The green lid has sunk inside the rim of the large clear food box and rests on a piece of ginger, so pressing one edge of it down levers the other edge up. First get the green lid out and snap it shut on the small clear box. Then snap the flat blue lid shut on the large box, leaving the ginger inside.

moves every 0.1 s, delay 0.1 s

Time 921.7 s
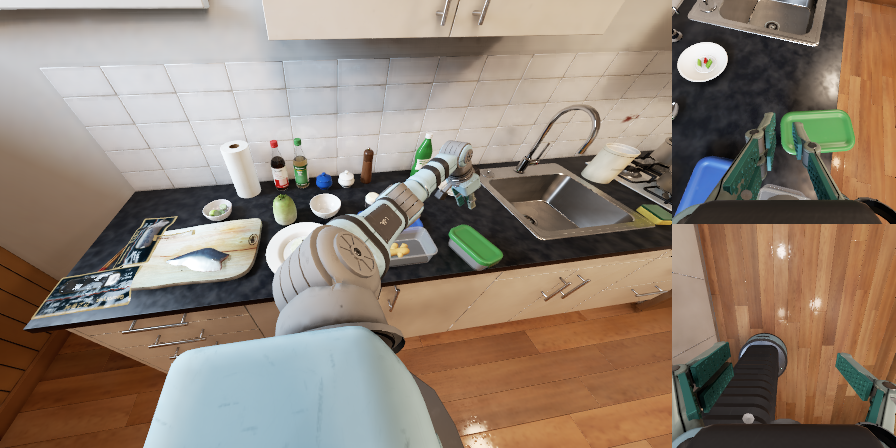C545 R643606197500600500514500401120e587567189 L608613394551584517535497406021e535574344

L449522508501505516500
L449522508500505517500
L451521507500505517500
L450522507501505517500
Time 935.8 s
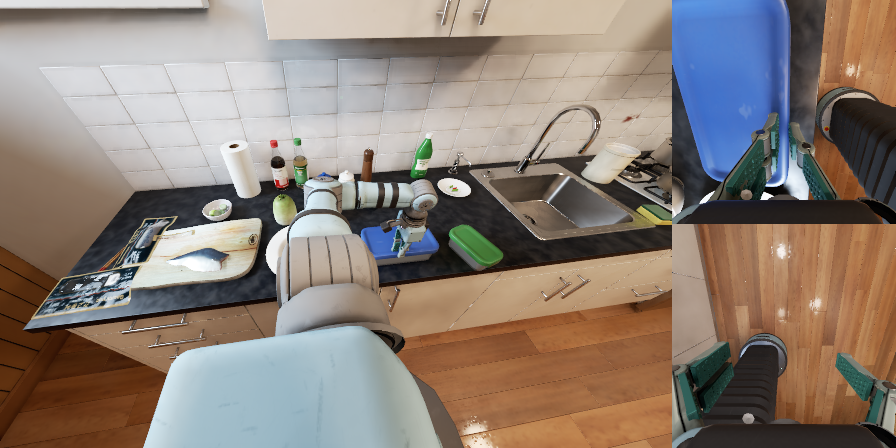C545 R643606196500600500514500401120e587567188 L556636362499600506514506401011e497575352

L500501497503500500500
L501503496505500500500
L501504496506500500500
L501504496505500501514
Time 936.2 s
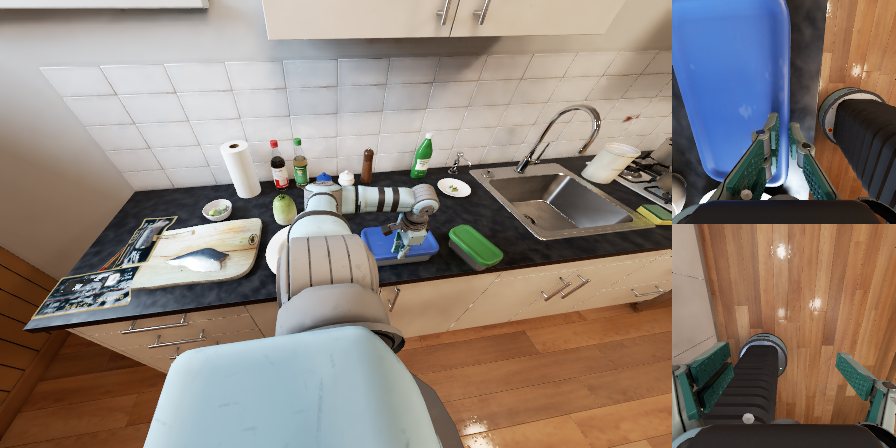C545 R643606196500600500514500401120e587567188 L556638361498599512514512402011e497578350

L500502497503500500510
L500500498501500500500
hold
L500498500
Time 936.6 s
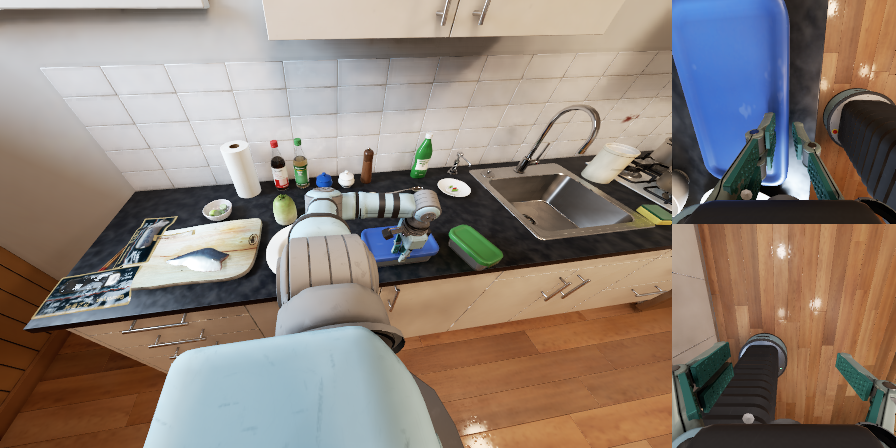C545 R643606197500600500514500401120e587567189 L556638361498599515514515402021e497581349

L500486499
L500472498500500500540
L500461498500500500540
L500455497499500501540
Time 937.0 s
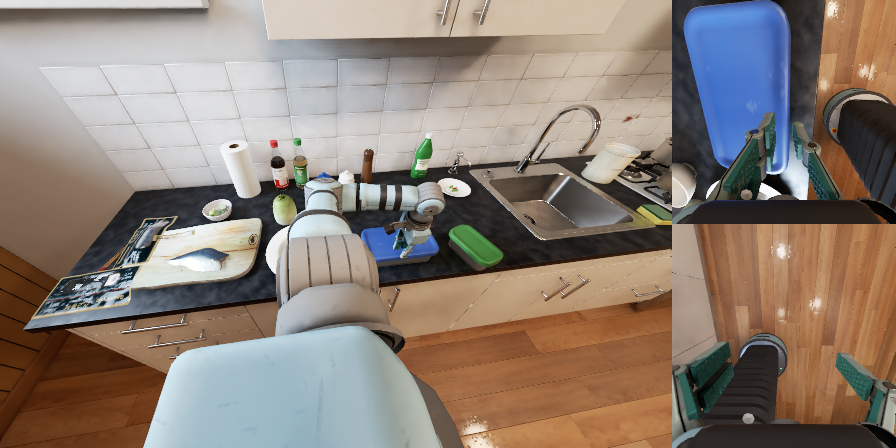C545 R643606196500600500514500401120e587567188 L556628360498599515514515402031e497571353

L500452497499500502540
L500456498500500503540
L499473499500500503540
L499491500499500502532
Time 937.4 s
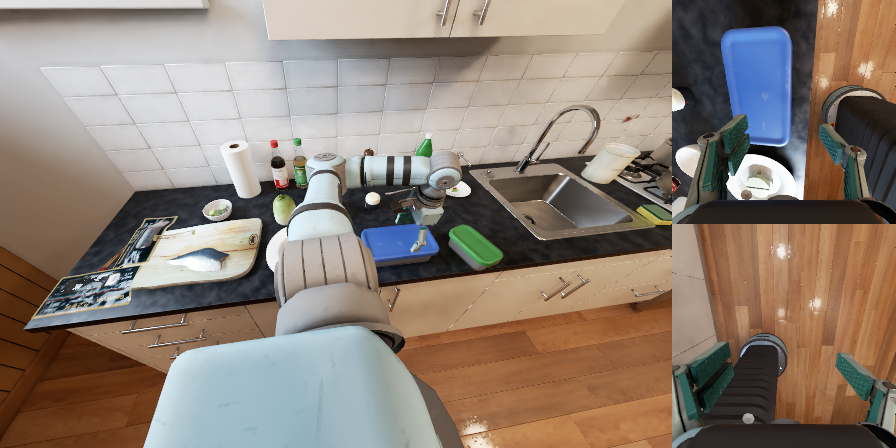C545 R643606197500600500514500401120e587567189 L557611359496599516514516402100e500563356

L499500500
hold
hold
hold
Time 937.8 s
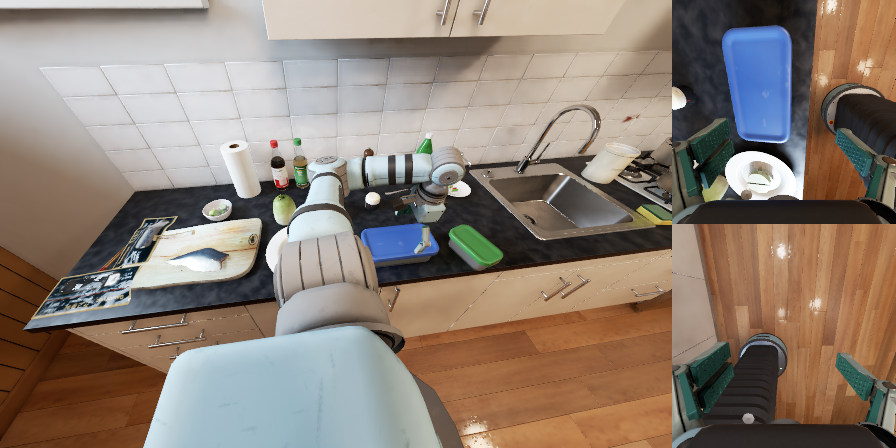C545 R643606196500600500514500401120e587567188 L556611359495599514514515402120e500564355

hold
hold
hold
hold
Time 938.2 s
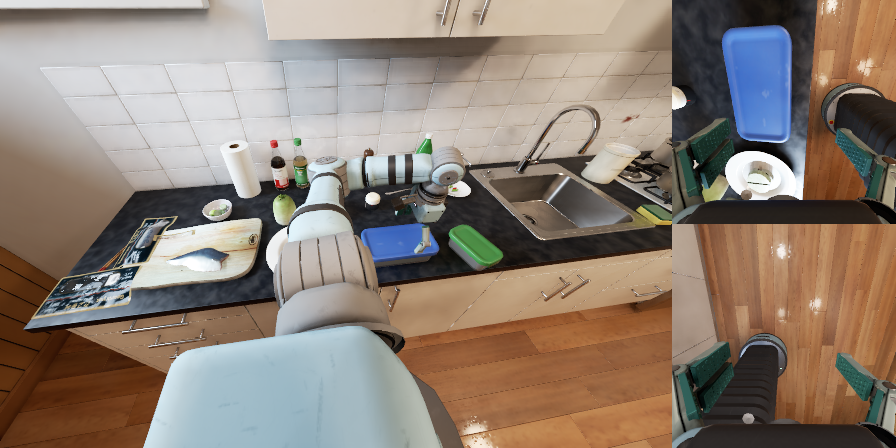C545 R643606197500600500514500401120e587567189 L556611359495599515514515402120e500564355

hold
hold
